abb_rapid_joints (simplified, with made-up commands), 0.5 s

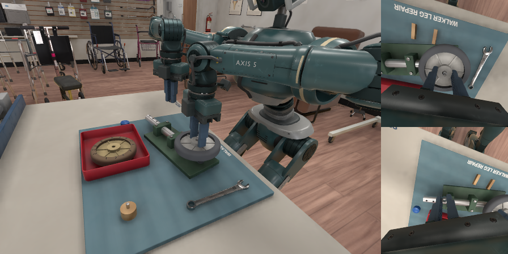R joints 103 26 -90 106 -77 93 -131, 400 -57 133, 0 -1 -100, -51 86 0, 12. L joints 106 43 -100 113 101 -86 69, 410 154 98, 0 0 -100, 0 100 0, 33. Torso joints 265. Base. Camera 649 541 382, -42 -76 -48, -89 46 5
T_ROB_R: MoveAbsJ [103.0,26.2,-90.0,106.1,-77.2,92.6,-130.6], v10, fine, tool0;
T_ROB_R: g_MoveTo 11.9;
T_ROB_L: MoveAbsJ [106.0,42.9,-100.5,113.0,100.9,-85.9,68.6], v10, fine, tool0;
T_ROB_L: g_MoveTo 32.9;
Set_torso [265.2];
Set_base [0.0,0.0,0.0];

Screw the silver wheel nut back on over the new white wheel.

T_ROB_R: g_MoveTo 0.0;
T_ROB_L: g_MoveTo 51.9;
Set_base [0.1,-0.1,0.0];
